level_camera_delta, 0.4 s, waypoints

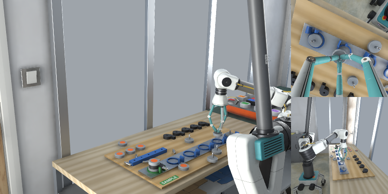R 394 661 1662, 0 100 1, -80 1 -59, 4, tips 0 -8 199, 7 4 199, -7 4 199. Base. Camera 742, 0 28 96, 100 -1 0

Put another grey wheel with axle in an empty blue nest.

R498500485499500500496t500509497i486493495m513493495 B500500500
